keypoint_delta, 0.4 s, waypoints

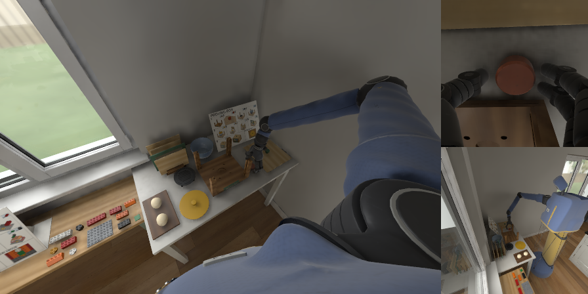R 216 879 630, -10 99 -4, 43 0 -90, 72, tips 0 -48 177, 15 46 178, -15 46 178. Base. Head -23 47. Camera 910, 0 74 68, 100 0 0

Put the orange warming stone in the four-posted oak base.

R500500499508500484492500518t500512500i500488500m500488500 B500500500 E501500
